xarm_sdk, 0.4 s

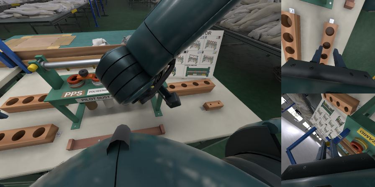R 363 -135 300, 73 -60 -34, 0 50 -87, 14. L 316 430 163, 0 0 -100, -100 1 0, 36. Base. Head -10 48. Camera 107 -13 452, 66 -11 -75, -17 -99 0
right.set_servo_cartesian([363.2, -135.1, 300.2, -111.4, 21.4, -137.5])
right.set_gripper_position(107)
left.set_servo_cartesian([315.8, 429.7, 163.0, 179.9, -0.1, -90.6])
left.set_gripper_position(275)
base.move(0.0, 0.0, 0.0)
head.move(-9.6, 48.3)

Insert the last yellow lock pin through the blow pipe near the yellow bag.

right.set_servo_cartesian([374.1, -135.1, 301.1, -111.3, 21.4, -137.4])
right.set_gripper_position(61)
left.set_servo_cartesian([315.8, 429.5, 163.2, 179.9, -0.1, -90.6])
base.move(0.0, 0.1, 0.0)
